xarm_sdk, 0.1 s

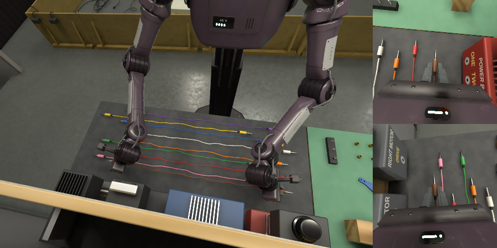R 527 -422 913, 0 -57 -82, -100 0 0, 13. L 532 256 913, 0 57 -82, 100 -1 0, 13. Base. Camera 702 -17 1731, -43 -15 -89, -18 98 -7
right.set_servo_cartesian([526.8, -421.5, 913.4, -179.7, -34.9, -90.2])
right.set_gripper_position(99)
left.set_servo_cartesian([531.6, 255.6, 913.2, -179.9, -34.8, 89.4])
left.set_gripper_position(99)
base.move(0.0, 0.0, 0.0)

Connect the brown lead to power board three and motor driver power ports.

right.set_servo_cartesian([526.9, -421.9, 920.3, -179.7, -35.0, -90.3])
right.set_gripper_position(3)
left.set_servo_cartesian([532.5, 255.4, 920.7, -179.9, -34.9, 89.5])
left.set_gripper_position(3)
base.move(0.0, -0.1, 0.0)
